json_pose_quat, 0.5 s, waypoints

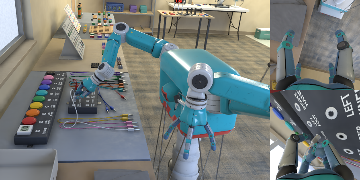R 560 -259 851, 71 -9 -70, -3 99 -15, 24, tips 0 -24 123, -12 0 96, 0 14 123, 17 0 76. L 235 458 1025, 0 0 -100, -50 -87 0, 126, tips 0 73 123, 73 0 123, 0 -73 123, -73 0 123. Base. Camera 577 1105 1506, -22 -89 -41, -98 21 6
{"right": {"position": [0.560, -0.259, 0.851], "rotation": [0.380, -0.043, 0.922, -0.065], "gripper": 0.024, "thumb": [0.000, -0.024, 0.123], "index": [-0.012, 0.000, 0.096], "middle": [0.000, 0.014, 0.123], "ring": [0.017, 0.000, 0.076]}, "left": {"position": [0.235, 0.458, 1.025], "rotation": [0.001, 0.966, -0.260, -0.002], "gripper": 0.126, "thumb": [0.000, 0.073, 0.123], "index": [0.073, 0.000, 0.123], "middle": [0.000, -0.073, 0.123], "ring": [-0.073, 0.000, 0.123]}, "base": [0.000, 0.000, 0.000]}

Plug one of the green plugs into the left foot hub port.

{"right": {"position": [0.494, -0.267, 0.930], "rotation": [0.323, -0.041, 0.944, -0.058], "gripper": 0.026, "thumb": [0.000, -0.025, 0.123], "index": [-0.018, 0.000, 0.084], "middle": [0.000, 0.014, 0.124], "ring": [0.017, 0.000, 0.080]}, "left": {"position": [0.234, 0.458, 1.025], "rotation": [0.001, 0.966, -0.260, -0.001]}}
